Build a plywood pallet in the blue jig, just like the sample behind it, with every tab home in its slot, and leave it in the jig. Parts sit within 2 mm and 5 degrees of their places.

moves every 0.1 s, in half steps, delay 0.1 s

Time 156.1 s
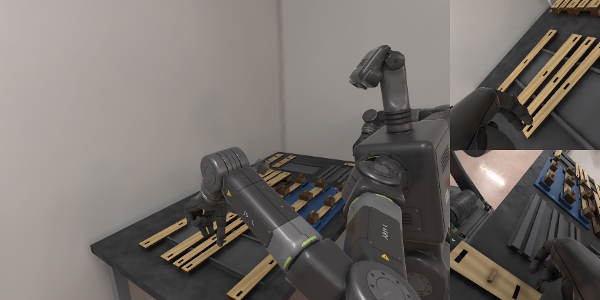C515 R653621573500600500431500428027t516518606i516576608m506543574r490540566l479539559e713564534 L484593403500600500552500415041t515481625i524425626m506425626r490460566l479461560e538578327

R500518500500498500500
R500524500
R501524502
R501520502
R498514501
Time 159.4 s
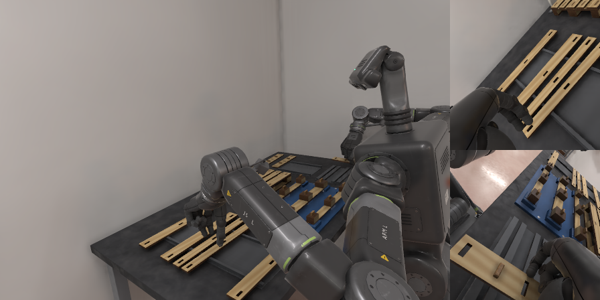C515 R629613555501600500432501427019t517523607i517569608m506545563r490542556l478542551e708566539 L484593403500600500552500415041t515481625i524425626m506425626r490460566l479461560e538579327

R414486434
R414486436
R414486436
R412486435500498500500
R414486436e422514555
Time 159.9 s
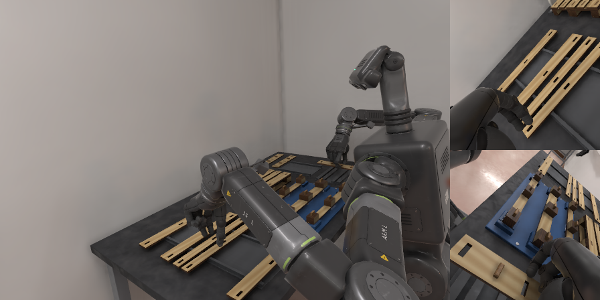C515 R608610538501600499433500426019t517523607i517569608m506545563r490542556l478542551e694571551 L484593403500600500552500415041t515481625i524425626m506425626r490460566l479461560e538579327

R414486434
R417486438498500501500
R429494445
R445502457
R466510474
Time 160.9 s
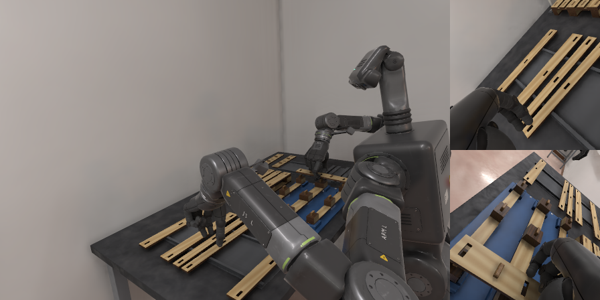C515 R584610520502600498434500425019t517523607i517569608m506545563r490542556l478542551e670575563 L484593403500600500552500415041t515481625i524425626m506425626r490460566l479461560e538578327

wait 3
R503500503
hold
hold
R500498500
hold
R500498500498498499500
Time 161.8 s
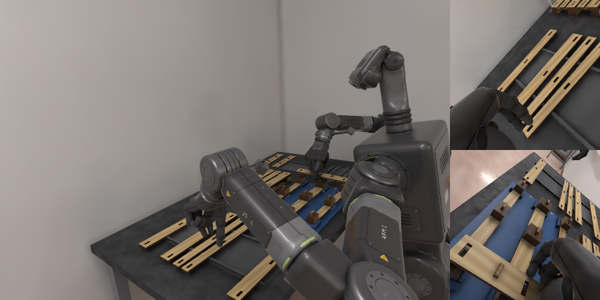C515 R584610521502600498434500425019t517523607i517569608m506545563r490542556l478542551e670575563 L484593403500600500552500415041t515481625i524425626m506425626r490460566l479461560e538578327

R500500500495496497500
R500502500495496497500
R500504500
R501508502499500498500
R501510502
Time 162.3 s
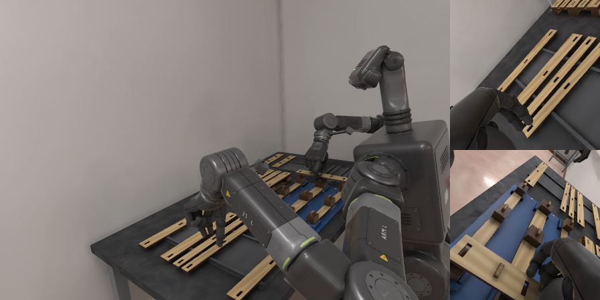C515 R584610520503600496435499424019t517523607i517569608m506545563r490542556l478542551e669575563 L484593403500600500552500415041t515481625i524425626m506425626r490460566l479461560e538578327

R502512501
R502508499
R500506500
R500504500
R501504502
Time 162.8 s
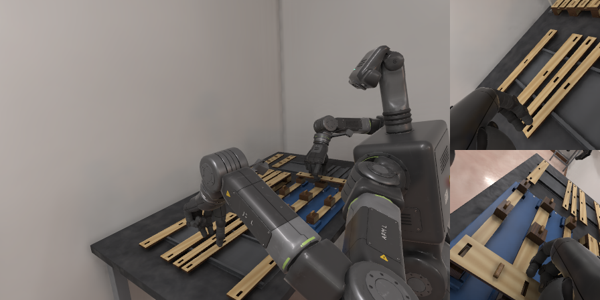C515 R584613520504600496435500424019t517523607i517569608m506545563r490542556l478542551e669576563 L484593403500600500552500415041t515481625i524425626m506425626r490460566l479461560e538578327

hold
hold
hold
R502502501
R502504501500502500500
R502506501
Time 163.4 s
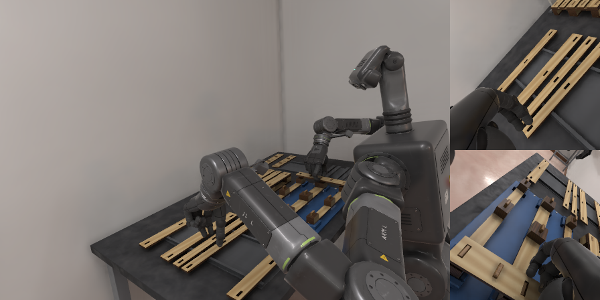C515 R584614521504600496435500424019t517523607i517569608m506545563r490542556l478542551e669576563 L484593403500600500552500415041t515481625i524425626m506425626r490460566l479461560e538578327

R500506500
hold
hold
hold
R502502501
R502504501
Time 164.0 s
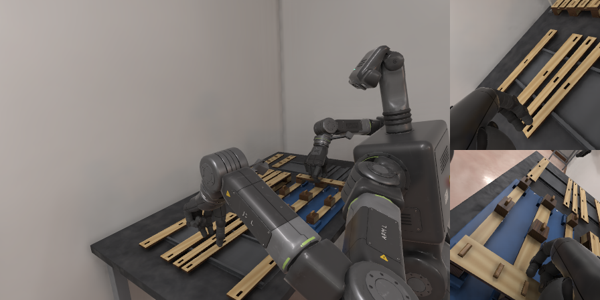C515 R584615521504600496434500425019t517523607i517569608m506545563r490542556l478542551e669577563 L484593403500600500552500415041t515481625i524425626m506425626r490460566l479461560e538578327

hold
R500502500
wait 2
R501498502t500503499i500497499
Rt500500501i500499500
Rt500499500i500501500
R502496499t500498500i500502500
Rt500497500i500503500
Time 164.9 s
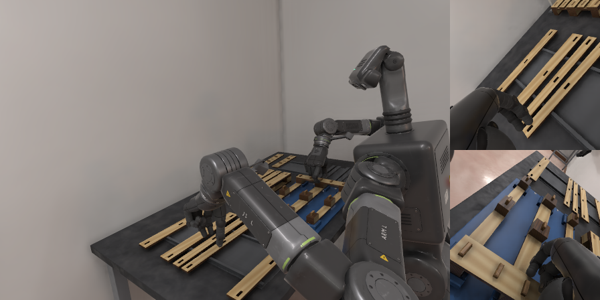C515 R584615521504600496434500425020t517522607i517570608m506545563r490542556l478542551e670577563 L484593403500600500552500415041t515481625i524425626m506425626r490460566l479461560e538578327

R501496502t500497500i500503500
R501496502t499496500i499505500m500499504r500500503l500498503
R500494500t499498499m500498507r500499504l500499503
R502484499m500499508r501497504l501498506
R501470504m500500507r500499505l501499503
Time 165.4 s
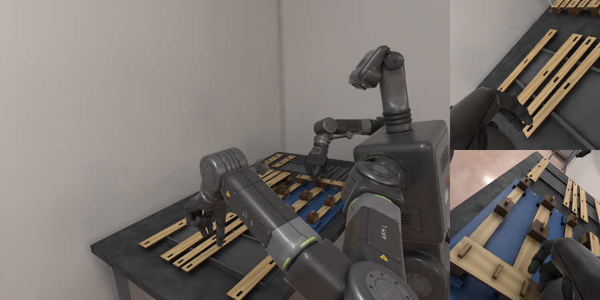C515 R584614520504600496434500425027t516518607i516576608m506543569r490541560l478541554e669576563 L484593403500600500552500415041t515481625i524425626m506425626r490460566l479461560e538578327

R499456519500508500500m500500505r500500504e502480499
R494452539500518500500r500500504l500500502e514476498
R490470569502532499500r500500502
R486492593502542499500m500500501r500500502
R484506608502548501500l500500502
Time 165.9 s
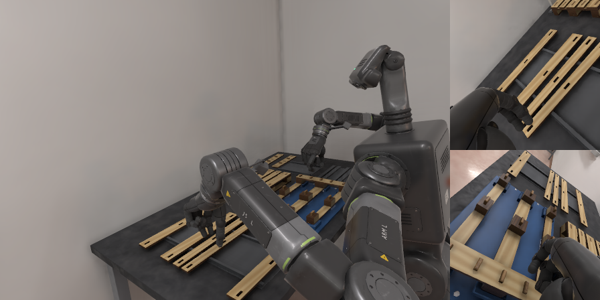C515 R582606533504600496421500439027t516518606i516576608m506543574r490540565l478540558e673573562 L484593403500600500552500415041t515481625i524425626m506425626r490460566l479461560e538578327

R485510612502550501500r500500501
R484512610502550501500l501500501
R484512608502548499500l501499501
R482512609504548499500
R482512609504550499500
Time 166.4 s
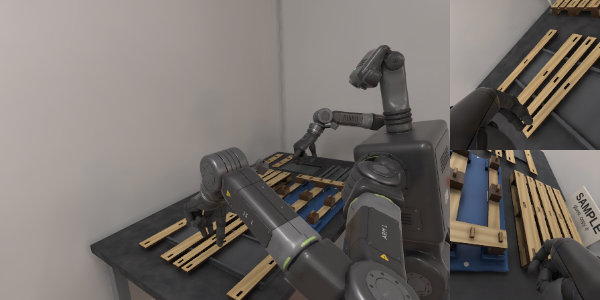C515 R578609560502600496403501477027t516518606i516576608m506543574r490540566l479539560e676573561 L484593403500600500552500415041t515481625i524425626m506425626r490460566l479461560e538578327

R483512606504550501500
R481512607504550501500e485496506
R482512609504550501500
R482510609502550501500
R481510607502550501500
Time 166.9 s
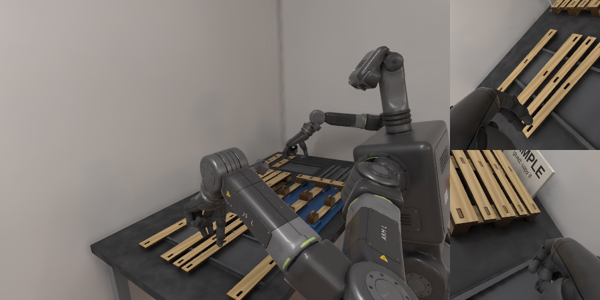C515 R574612587501600497402501520027t516518606i516576608m506543574r490540566l479539560e671573563 L484593403500600500552500415041t515481625i524425626m506425626r490460566l479461560e538579327

R482512609504550499500
R481512607504548499500
R483514604504548501500
R484518587504542501500
R489524565504532499500
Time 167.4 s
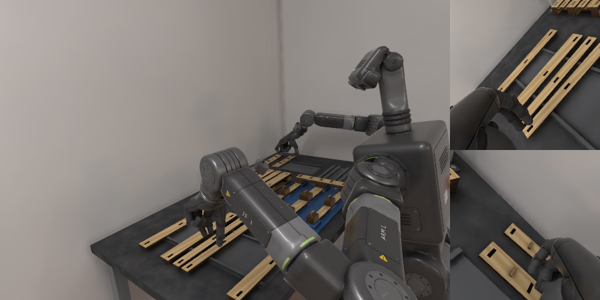C515 R570616613500600499418501557027t516518606i516576608m506543574r490540566l479539560e659575565 L484593403500600500552500415041t515481625i524425626m506425626r490460566l479461560e538579327

R492524539502518499500
R497524519502508501500
R500514506
hold
hold
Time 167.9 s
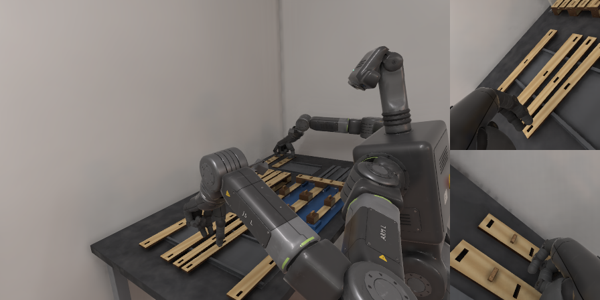C515 R568621619500600500423500564027t516518606i516576608m506543574r490540566l479539560e656576566 L484593403500600500552500415041t515481625i524425626m506425626r490460566l479461560e538579327

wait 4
R501498498
hold
hold
hold
R502482499
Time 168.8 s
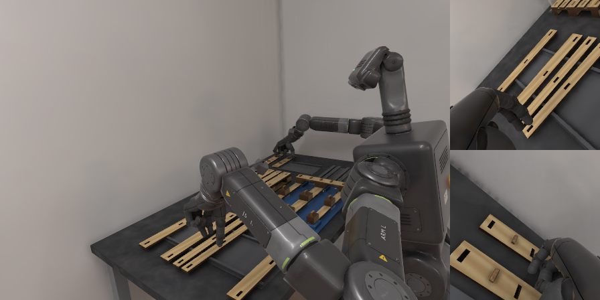C515 R568621619500600500423500564027t516518606i516576608m506543574r490540566l479539560e656576566 L484593403500600500552500415041t515481625i524425626m506425626r490460566l479461560e538579327

R501466502e496482501
R490456509500500500500
R477462521500498500500
R456484537500496500500
R445508550500494500500
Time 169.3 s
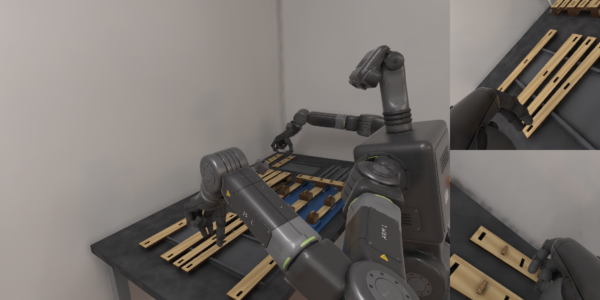C515 R564613623500600500422500563027t516518606i516576608m506543574r490540566l479539560e649573566 L484593403500600500552500415041t515481625i524425626m506425626r490460566l479461560e538578327

R448526545
R460528536502496499500
R477526521
R491520511
R499512504
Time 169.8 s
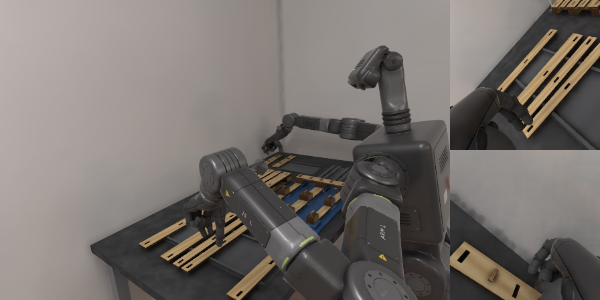C515 R555620631500600500421500561027t516518606i516576608m506543574r490540566l479539560e632575565 L484593403500600500552500415041t515481625i524425626m506425626r490460566l479461560e538579327

hold
hold
hold
R502508499
R500518500
R500524500
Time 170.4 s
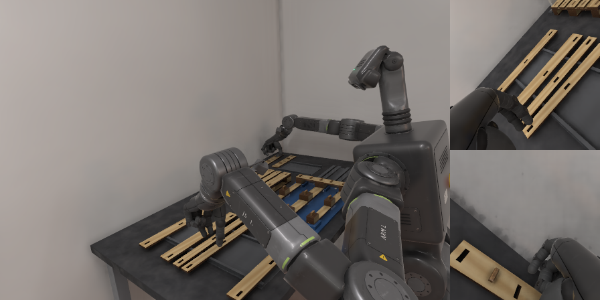C515 R555622631500600500421500561027t516518606i516576608m506543574r490540566l479539560e632577565 L484593403500600500552500415041t515481625i524425626m506425626r490460566l479461560e538579327

R500524500
R502518499
R502510499
R504504499
hold
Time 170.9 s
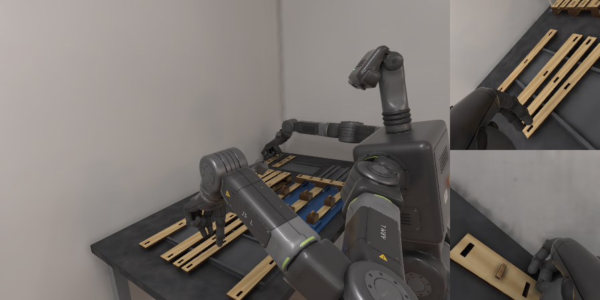C515 R554626631500600500421500561027t516518606i516576608m506543574r490540566l479539560e632579564 L484593403500600500552500415041t515481625i524425626m506425626r490460566l479461560e538578327

hold
Rt500502500i500497500
Rt501505500i501495500
hold
Ri501495500
Ri500496501
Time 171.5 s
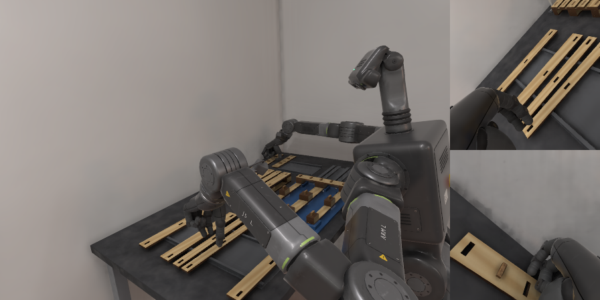C515 R554626631500600501421500561021t517522606i517572607m506543574r490540566l479539560e632579565 L484593403500600500552500415041t515481625i524425626m506425626r490460566l479461560e538578327

Rt500501500i500496501
Rt499498500i500499500
Rt499501499i500498499m500500498r500500498l500501498
Rt500504499i501496498m500500497r500500497l501500497
Rm500500497
Rt501506499i501494499m500500497r500500497l501500497
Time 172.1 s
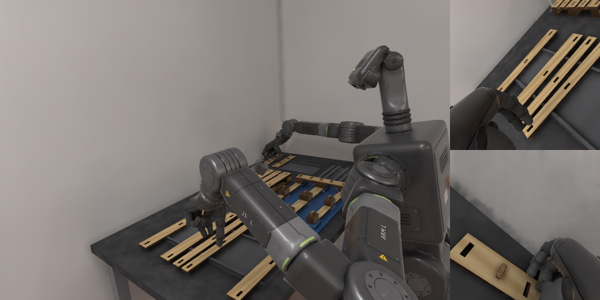C515 R554626631500600500421500561019t516522606i517569607m506543572r490540563l479539557e632579565 L484593403500600500552500415041t515481625i524425626m506425626r490460566l479461560e538578327

R502502499m500500497r500500497
Rm500500497l500500498
Rm500500497r500500497l500500498
hold
Rm500500497r500501497l500501498
R502494499498502501500
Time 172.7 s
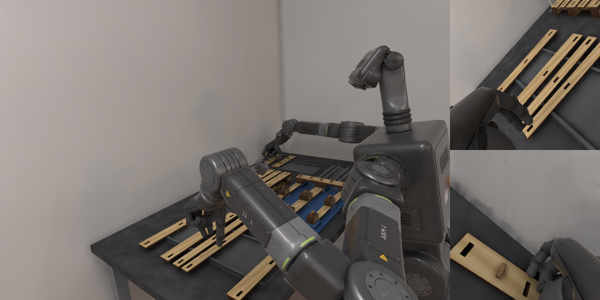C515 R554626631500600500421500561018t517523606i517569607m506544567r490540559l479539554e632579564 L484593403500600500552500415041t515481625i524425626m506425626r490460566l479461560e538578327

R502480499m500500497r500501498l500501498
R501456496500498500500
R503434487500494500500e513468503
R505430459500486500500m500501499r499501499l500501499e537468506
R508446423500476500500
